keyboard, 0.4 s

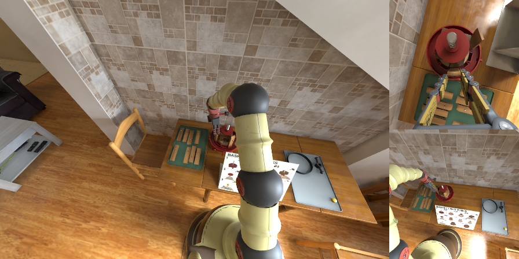R 161 804 614, 18 98 2, 12 0 -99, 35. Base. Camera 1749, 0 79 61, 100 0 0

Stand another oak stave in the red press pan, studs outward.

> r13 x10
